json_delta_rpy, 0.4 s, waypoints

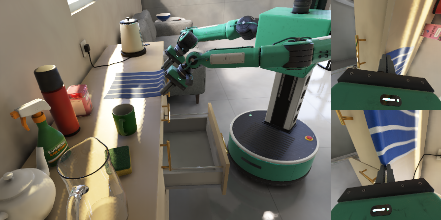R 532 -498 818, 50 -50 -71, 50 -50 71, 6. L 729 -298 819, 50 -51 -70, 50 -49 71, 2. Camera 1320 363 1318, -55 -62 -56, -71 70 -7

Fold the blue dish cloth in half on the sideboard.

{"right": {"position": {"x": 0.7, "y": 6.0, "z": 81.5}, "rotation": {"roll": 0.9, "pitch": 1.0, "yaw": 1.4}, "grip": 0.00}, "left": {"position": {"x": -4.0, "y": 9.3, "z": 82.4}, "rotation": {"roll": -0.7, "pitch": -0.9, "yaw": 1.3}, "grip": 0.00}}
